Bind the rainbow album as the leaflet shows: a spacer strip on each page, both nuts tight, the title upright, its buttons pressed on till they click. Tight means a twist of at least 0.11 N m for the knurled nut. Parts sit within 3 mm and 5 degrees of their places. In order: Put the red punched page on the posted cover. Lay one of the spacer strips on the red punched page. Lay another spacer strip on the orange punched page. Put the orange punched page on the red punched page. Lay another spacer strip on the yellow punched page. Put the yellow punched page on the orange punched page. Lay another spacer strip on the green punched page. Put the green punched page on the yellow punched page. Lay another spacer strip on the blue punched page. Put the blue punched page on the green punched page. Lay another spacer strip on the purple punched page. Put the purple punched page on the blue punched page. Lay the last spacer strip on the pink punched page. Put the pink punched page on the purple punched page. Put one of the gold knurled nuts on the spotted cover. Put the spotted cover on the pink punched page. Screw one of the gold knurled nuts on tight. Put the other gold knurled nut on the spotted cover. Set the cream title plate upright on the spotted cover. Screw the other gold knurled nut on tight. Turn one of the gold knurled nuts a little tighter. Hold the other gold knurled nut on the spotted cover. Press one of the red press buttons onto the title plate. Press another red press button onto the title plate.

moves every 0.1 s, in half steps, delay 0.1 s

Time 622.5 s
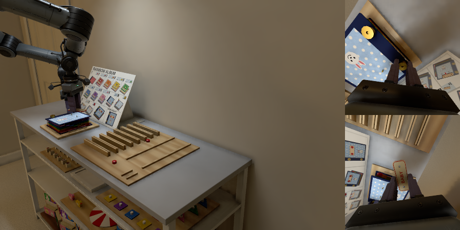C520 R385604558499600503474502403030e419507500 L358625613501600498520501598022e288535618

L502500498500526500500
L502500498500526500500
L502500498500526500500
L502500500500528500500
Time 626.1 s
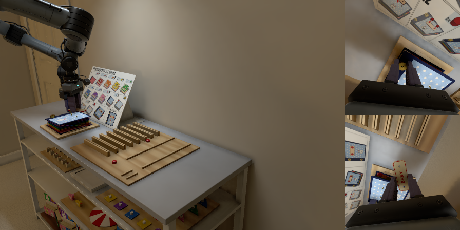C520 R385604558499600503474502403030e419507500 L360625612498600500587501451022e295521627

L500500500500528500500
L500500500500526500500
L500500500500526500500
L500500498500526500500
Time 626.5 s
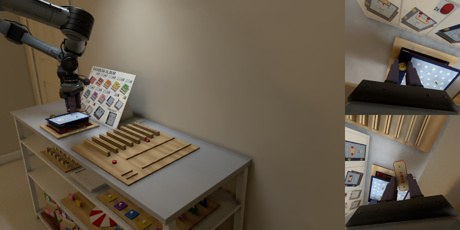C520 R385604558499600503474502403030e419507500 L360625612499600500575501434022e295520627

L500500498500526500500
L500500498500528500500
L500500498500528500500
L500500498500526500500
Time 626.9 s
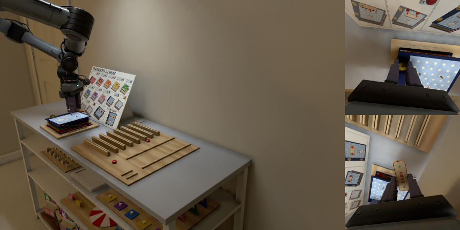C520 R385604558499600503474502403030e419507500 L360625612499600501560501420022e296518628

L500500500500524500500
L500500500500516500500
hold
hold
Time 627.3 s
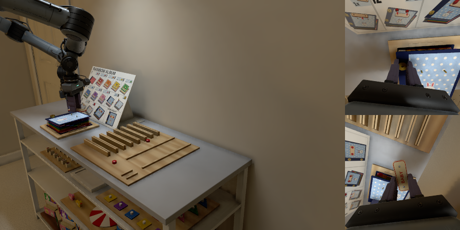C520 R385604558499600503474502403030e419507500 L360625611499600501549501413022e297517628

L500500500500506500500
L500500500500512500500
L500500500500516502500
L500500500500516502500
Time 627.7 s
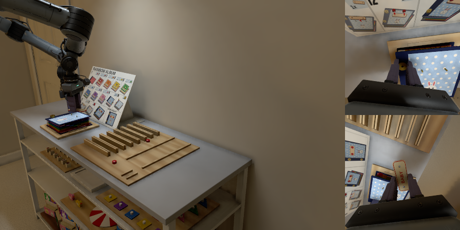C520 R385604558499600503474502403030e419507500 L360625611498600501542501409022e298517628

L500500500500516500500
L500500500500516500500
L500500500500516500500
L500500500500516500500
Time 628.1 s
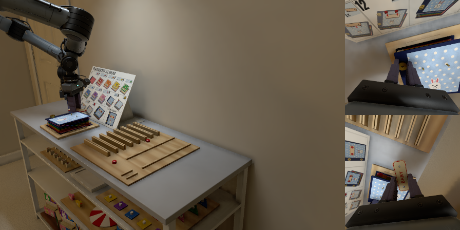C520 R385604558499600503474502403030e419507500 L360625611499600501531501405022e298516628

L500500500500514500500
L500500500500514500500
L500500500500516500500
L500500500500516500500
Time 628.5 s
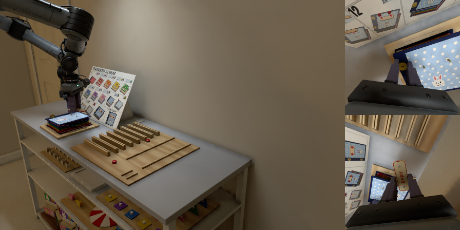C520 R385604558499600503474502403030e419507500 L360625611499600501520501402022e299515628

L500500500500516500500
L500500500500516500500
L500500500500516500500
L500500500500516500500
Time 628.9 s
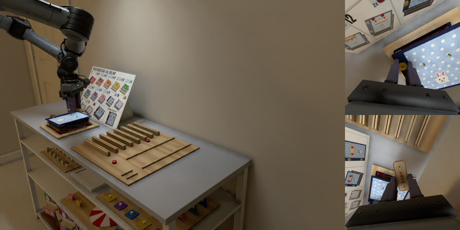C520 R385604558499600503474502403030e419507500 L360625611499600501508501400022e299514628

L500500500500514500500
L500500500500514500500
L500500500500516500500
L500500500500516500500
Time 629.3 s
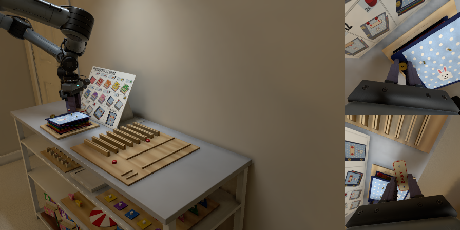C520 R385604558499600503474502403030e419507500 L360625611499600501496501400022e300513629

L500500500500516500500
L500500500500516500500
L500500500500516500500
L500500500500516500500
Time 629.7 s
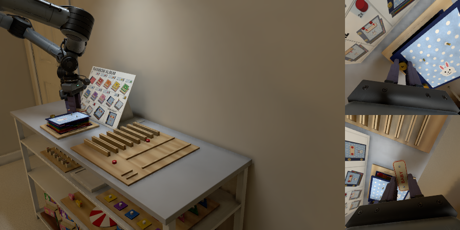C520 R385604558499600503474502403030e419507500 L359625611499600501484501401022e301512629

L500500500500516500500
L500500500500514500500
L500500500500514500500
L500500500500516500500
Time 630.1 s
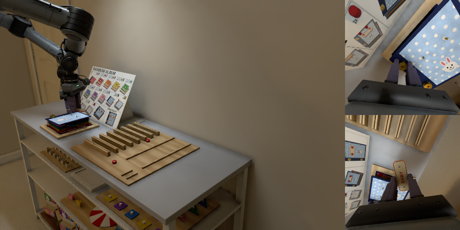C520 R385604558499600503474502403030e419507500 L359625611500600502473501404022e301511629

L500500500500516500500
L500500500500516500500
L500500500500516500500
L500500500500516500500
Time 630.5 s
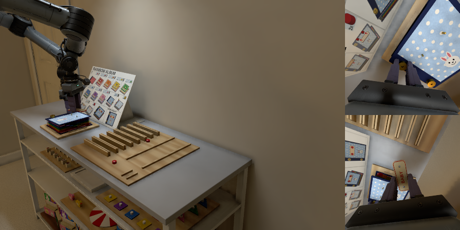C520 R385604558499600503474502403030e419507500 L359625611500600501461501408022e302510629

L500500500500516502500
L500500500500516502500
L500500500500516500500
L500500500500516500500
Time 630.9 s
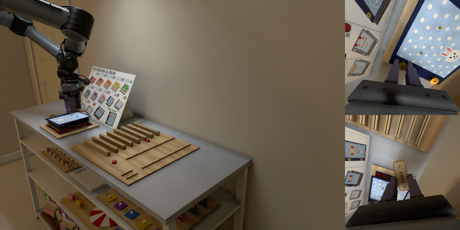C520 R385604558499600503474502403030e419507500 L359625611500600502450501413022e303509629

L500500500500514500500
L500500500500514500500
L498500500500516500500
L498500500500516500500
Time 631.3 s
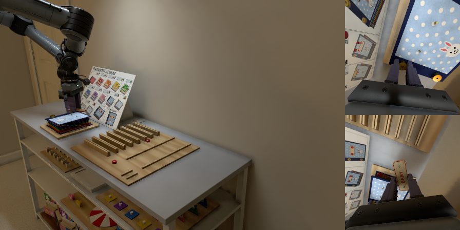C520 R385604558499600503474502403030e419507500 L359625611500600502440501420022e304508629

L500500500500516500500
L500500500500516500500
L500500500500516500500
L500500500500516500500
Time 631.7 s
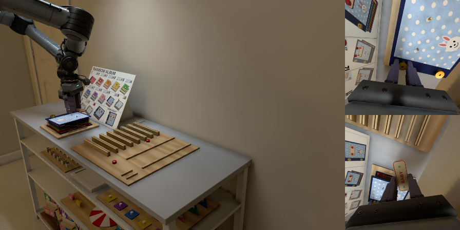C520 R385604558499600503474502403030e419507500 L359625611500600502432501426022e304507629

L500500500500516500500
L500500500500516500500
L500500500500516500500
L500500500500516500500
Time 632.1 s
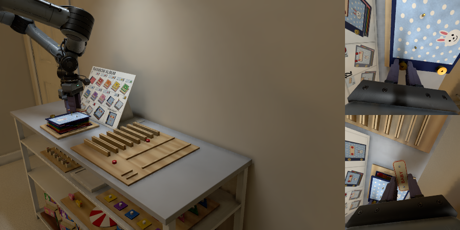C520 R385604558499600503474502403030e419507500 L359625611500600501423501436022e305506629

L500500500500516500500
L500500500500516500500
L500500502500516500500
L500500502500514500500
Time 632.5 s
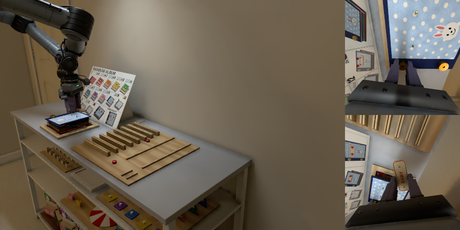C520 R385604558499600503474502403030e419507500 L359625611501600501416501446022e306505628

L500500502500510500500
L500500502500508500500
L500500500500506500500
L500500500500506500500
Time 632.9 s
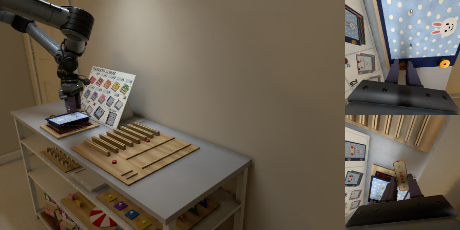C520 R385604558499600503474502403030e419507500 L359625611501600501413501451022e306505628

L500500500500506500500
L500500502500506500500
L500500500500506500500
L500500500502506500500
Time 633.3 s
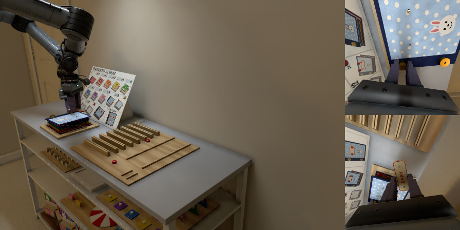C520 R385604558499600503474502403030e419507500 L358625611501600501411501455022e306504628

L500500500502506500500
L500500500500506500500
L500500500500506500500
L500500500500506500500
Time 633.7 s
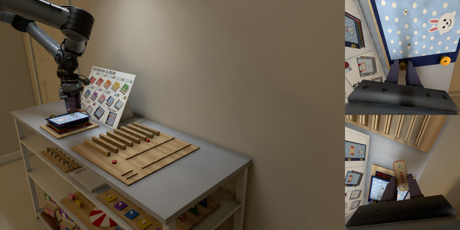C520 R385604558499600503474502403030e419507500 L358625611501600502409502458022e307504628

L500500500500506500500
L500500500500506500500
L500500500500506500500
L498500500500506500500
